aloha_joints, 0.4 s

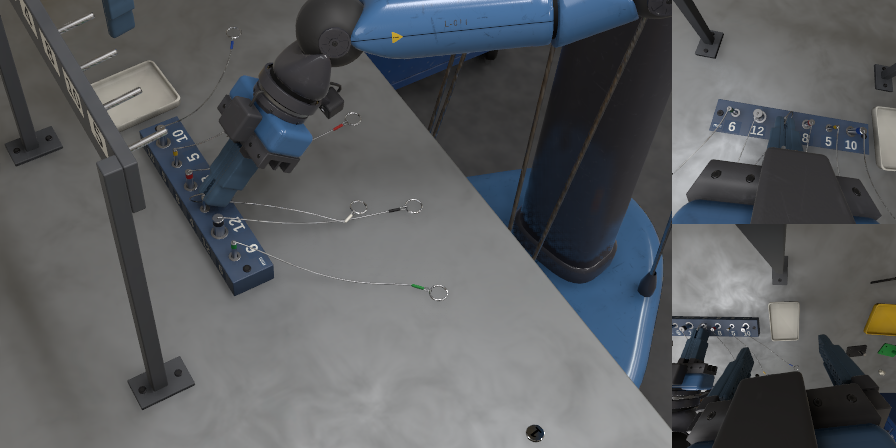R joints 6 20 94 0 -114 -6, 541 -267 178, 0 0 -100, 0 -100 0, 94. L joints -37 9 75 -22 -50 34, 546 -59 46, 63 -12 -77, -20 -98 -1, 3. Torso joints 832. Camera 957 575 1000, -40 -44 -80, -75 66 2
[-0.650, 0.166, 1.315, -0.377, -0.879, 0.594, 0.03, 0.111, 0.347, 1.637, 0.000, -1.985, -0.111, 1.00, 0.832]

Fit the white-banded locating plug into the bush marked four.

[-0.652, 0.162, 1.316, -0.380, -0.878, 0.598, 0.17, 0.111, 0.347, 1.638, 0.000, -1.986, -0.111, 1.00, 0.831]
